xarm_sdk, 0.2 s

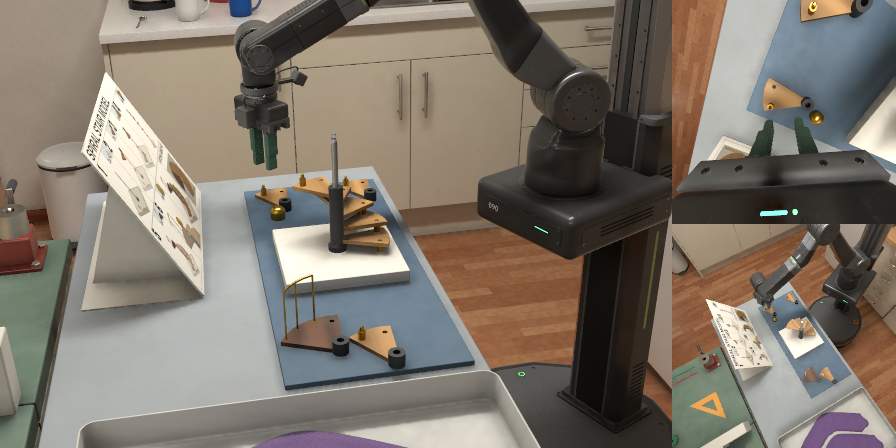R 550 -304 959, 0 0 -100, -11 99 0, 30. Base. Camera 1287 1057 1572, -49 -75 -44, -83 56 -3
arm.set_servo_cartesian([549.6, -303.6, 959.3, 179.8, -0.2, -173.4])
arm.set_gripper_position(228)
base.move(0.0, 0.0, 0.0)

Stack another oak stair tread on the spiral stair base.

arm.set_servo_cartesian([545.2, -326.1, 931.2, 179.8, -0.2, -174.9])
base.move(-0.1, -0.2, 0.0)
